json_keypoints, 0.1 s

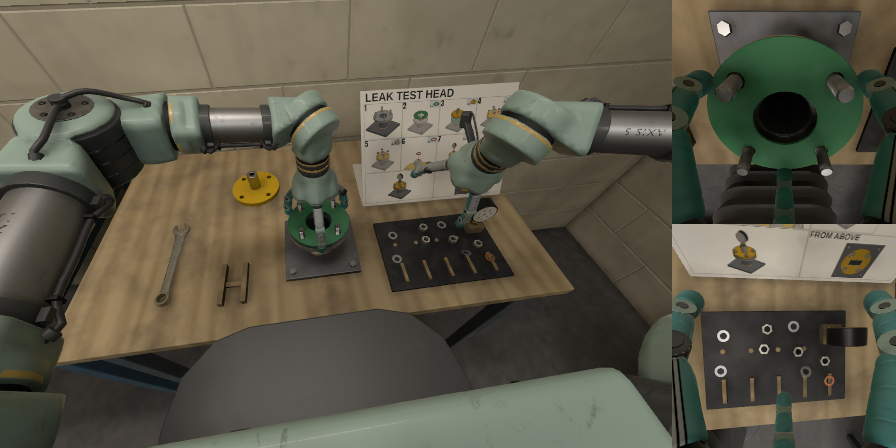R 476 -320 997, 47 -11 -88, -46 -88 -14, 142, tips 0 -82 147, 71 41 147, -71 41 147. L 479 -25 931, 0 0 -100, 50 -87 0, 134, tips 0 76 147, 64 -37 147, -65 -37 148. Base. Head -8 52. Camera 101 -13 1392, 61 -9 -79, -14 -99 0
{"right": {"points": [419.6, -307.1, 1102.5, 513.4, -249.2, 1008.6, 438.4, -391.1, 986.1], "thumb": [0.0, -81.9, 146.7], "index": [70.7, 40.8, 146.7], "middle": [-70.8, 40.7, 146.7]}, "left": {"points": [478.7, -25.3, 1051.0, 517.3, -92.2, 931.0, 440.5, 41.7, 930.9], "thumb": [0.0, 76.1, 147.1], "index": [64.4, -36.8, 147.5], "middle": [-65.4, -37.1, 147.6]}, "base": [0.0, 0.0, 0.000], "head": [-0.142, 0.900]}

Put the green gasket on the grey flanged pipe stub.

{"right": {"points": [419.6, -306.8, 1102.5, 513.4, -249.0, 1008.6, 438.3, -391.0, 986.2], "thumb": [0.0, -81.8, 146.7], "index": [70.7, 40.7, 146.8]}, "left": {"points": [479.1, -25.1, 1044.7, 513.9, -85.6, 924.7, 444.5, 35.2, 924.6], "thumb": [0.0, 64.6, 149.4], "index": [49.7, -29.1, 150.4], "middle": [-51.0, -27.5, 151.2]}, "base": [0.1, 0.2, 0.000]}
